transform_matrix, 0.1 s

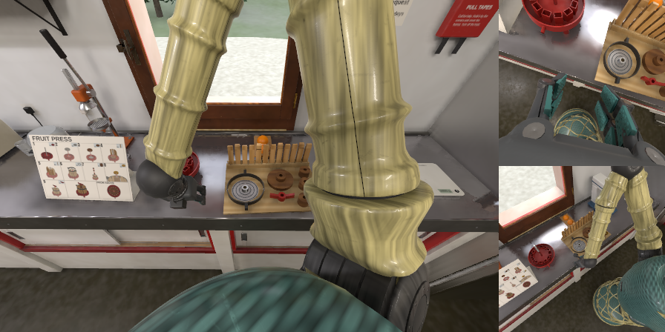R 506 -141 255, 34 -26 -90, -60 -80 0, 62. Base. Head -40 45. Camera 112 -53 753, 54 -45 -71, -64 -77 0
matrix: 0.719 -0.605 0.343 0.506 -0.544 -0.796 -0.265 -0.141 0.433 0.004 -0.901 0.255; gripper: 0.062
base: 0.000 0.000 0.000
head: -0.698 0.785

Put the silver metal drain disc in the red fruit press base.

matrix: 0.656 -0.666 0.356 0.517 -0.577 -0.746 -0.333 -0.192 0.487 0.013 -0.873 0.224
head: -0.696 0.785
